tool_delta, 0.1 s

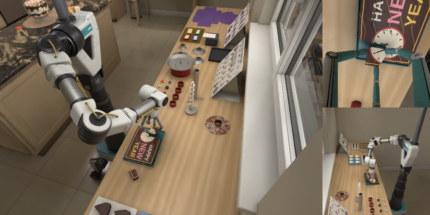R -94 956 735, 0 100 0, -80 0 61, 49, tips 0 -30 199, 26 16 199, -28 17 199. Base. Camera 1002, -4 72 69, 100 5 0

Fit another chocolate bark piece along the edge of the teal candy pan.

R501500504500500500485t500505499i493495498m507496498 B500500500
